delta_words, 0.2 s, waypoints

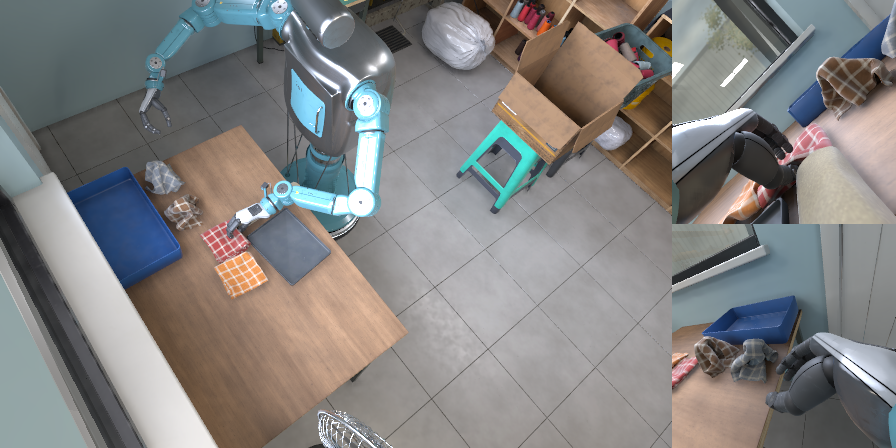R -441 1404 1133, 59 56 -58, -78 20 -60, 30, tips 15 24 125, 21 69 125, 4 70 125. L -151 1471 759, -44 83 -34, 66 56 51, 20, tips 15 -29 124, 21 -64 126, 4 -64 125. Base. Camera 1505, 12 87 48, 99 -13 0

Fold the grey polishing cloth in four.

R right 0 open 1t500500500i500501500m500500500 L right 2 up 2 away 1 tipaway 0t500500500i500500500m500500500
